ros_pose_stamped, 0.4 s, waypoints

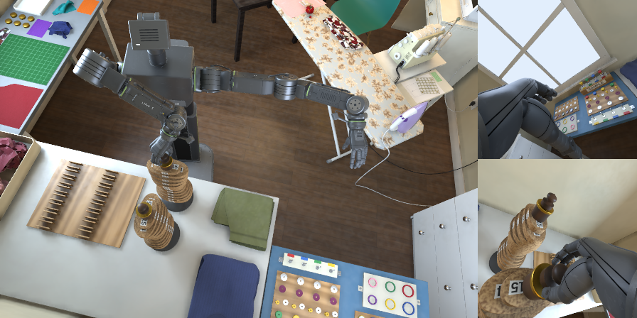R 409 44 499, 0 1 -100, 70 -72 0, 37, tips 12 13 105, 20 63 105, 5 63 105, -8 34 48, -18 34 43. L 400 757 560, 30 2 -95, -95 -9 -30, 81, tips 13 10 103, 18 -89 104, 3 -90 105, -11 -90 102, -24 -88 86. Base. Camera 896 248 1569, -42 7 -90, 0 100 8
right_pose: {position: {x: 0.4092, y: 0.0436, z: 0.4994}, orientation: {x: -0.927, y: -0.375, z: -0.002, w: 0.002}}
right_gripper: {position: 0.0374}
right_thumb: {thumb_x: 0.0119, thumb_y: 0.0131, thumb_z: 0.1046}
right_index: {index_x: 0.0197, index_y: 0.0630, index_z: 0.1049}
right_middle: {middle_x: 0.0052, middle_y: 0.0633, middle_z: 0.1052}
right_ring: {ring_x: -0.0079, ring_y: 0.0342, ring_z: 0.0482}
right_little: {little_x: -0.0184, little_y: 0.0339, little_z: 0.0432}
left_pose: {position: {x: 0.4004, y: 0.7573, z: 0.5600}, orientation: {x: -0.729, y: 0.667, z: -0.104, w: 0.112}}
left_gripper: {position: 0.0806}
left_thumb: {thumb_x: 0.0127, thumb_y: 0.0103, thumb_z: 0.1033}
left_index: {index_x: 0.0177, index_y: -0.0890, index_z: 0.1043}
left_middle: {middle_x: 0.0033, middle_y: -0.0895, middle_z: 0.1052}
left_ring: {ring_x: -0.0105, ring_y: -0.0901, ring_z: 0.1021}
left_little: {little_x: -0.0237, little_y: -0.0879, little_z: 0.0857}
base: {forward: 0.0000, left: 0.0000, turn_left: 0.000}

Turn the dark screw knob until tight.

right_pose: {position: {x: 0.4081, y: 0.0444, z: 0.4993}, orientation: {x: -0.672, y: -0.741, z: -0.003, w: 0.001}}
right_gripper: {position: 0.0411}
right_thumb: {thumb_x: 0.0117, thumb_y: 0.0110, thumb_z: 0.1046}
right_index: {index_x: 0.0196, index_y: 0.0644, index_z: 0.1049}
right_middle: {middle_x: 0.0052, middle_y: 0.0644, middle_z: 0.1051}
right_ring: {ring_x: -0.0079, ring_y: 0.0342, ring_z: 0.0503}
right_little: {little_x: -0.0179, little_y: 0.0334, little_z: 0.0453}
left_pose: {position: {x: 0.3998, y: 0.7569, z: 0.5601}, orientation: {x: -0.729, y: 0.668, z: -0.103, w: 0.111}}
base: {forward: -0.0002, left: -0.0007, turn_left: 0.000}
